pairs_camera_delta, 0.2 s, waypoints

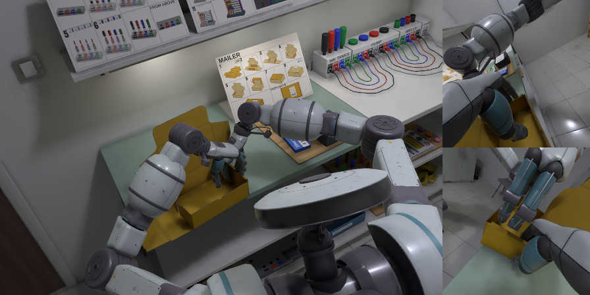R 45 102 1500, 11 76 64, -84 41 -34, 5, tips 22 53 151, 30 77 154, 6 79 153. L 28 100 1372, 13 77 63, -81 44 -38, 72, tips 22 -12 154, 30 -104 155, 6 -104 155. Base. Camera 1879, -11 -76 -64

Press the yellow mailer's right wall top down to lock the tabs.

R: position x=+0 y=+0 z=+1 grip=-5 thumb thumb_x=+0 thumb_y=+6 thumb_z=-2 index index_x=+0 index_y=-7 index_z=-2 middle middle_x=+0 middle_y=-3 middle_z=-1 | L: position x=+2 y=+11 z=+8 rotation rx=+0.4 ry=-1.1 rz=-0.4 grip=+1 thumb thumb_x=+0 thumb_y=+0 thumb_z=+0 index index_x=+0 index_y=+0 index_z=+0 middle middle_x=+0 middle_y=+0 middle_z=+0
